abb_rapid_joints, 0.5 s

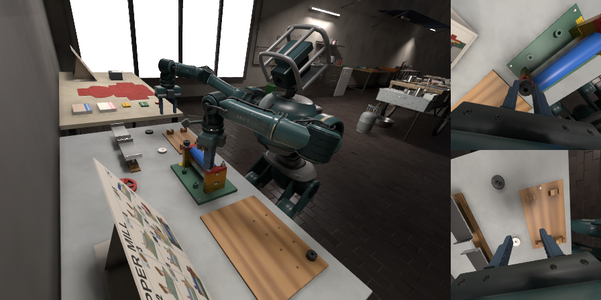R joints 132 66 -115 97 -73 102 -60, 427 -381 159, 0 -1 -100, -100 1 0, 55. L joints 109 26 -93 92 108 -94 14, 457 75 133, 0 -1 -100, -80 -60 1, 27. Torso joints 267. Base. Camera 790 593 522, -53 -70 -48, -82 56 11
T_ROB_R: MoveAbsJ [131.8,66.1,-115.3,97.2,-72.7,101.6,-60.3], vmax, fine, tool0;
T_ROB_R: g_MoveTo 55.3;
T_ROB_L: MoveAbsJ [109.5,25.6,-92.9,92.3,107.9,-94.2,13.5], vmax, fine, tool0;
T_ROB_L: g_MoveTo 26.9;
Set_torso [267.3];
Set_base [0.0,0.0,0.0];

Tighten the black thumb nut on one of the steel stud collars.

T_ROB_R: MoveAbsJ [131.8,66.0,-115.4,97.2,-72.7,101.6,-60.2], vmax, fine, tool0;
T_ROB_L: MoveAbsJ [105.4,26.0,-87.6,92.5,104.5,-98.1,-53.7], vmax, fine, tool0;
T_ROB_L: g_MoveTo 21.1;
Set_base [0.1,0.0,0.0];
